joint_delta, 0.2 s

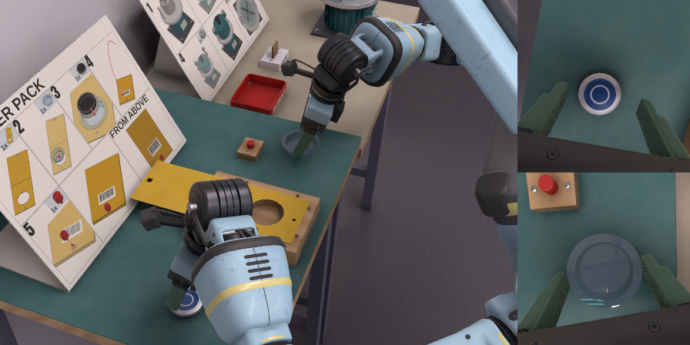R joints 95 42 -64 111 -118 93 52, 544 -192 28, 31 6 -95, 15 -99 -1, 79. L joints 96 42 -57 100 60 -97 -132, 595 246 61, 32 1 -95, 1 -100 0, 76. Torso joints 373. Base. Camera 247 828 920, 26 -68 -68, -93 -36 0

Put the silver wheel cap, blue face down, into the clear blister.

R500500500500500500500497 L492502498502495508501500 B500500500
